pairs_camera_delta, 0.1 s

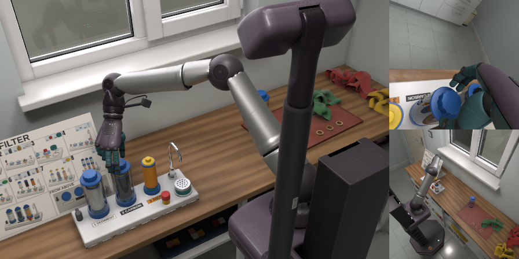R -235 100 1302, 4 79 61, -16 61 -78, 56, tips 15 11 124, 24 82 125, 6 82 126, -10 40 66, -21 39 59. Base. Camera 1868, -4 -79 -61

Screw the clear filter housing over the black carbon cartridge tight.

position x=+0 y=+0 z=+0 rotation rx=+0.0 ry=-0.1 rz=-0.4 grip=-1 thumb thumb_x=+0 thumb_y=+0 thumb_z=+0 index index_x=+0 index_y=+0 index_z=+0 middle middle_x=+0 middle_y=+0 middle_z=+0 ring ring_x=+0 ring_y=+0 ring_z=+0 little little_x=-1 little_y=+0 little_z=+0 | base forward=+0 left=+0 turn_left=+0.0
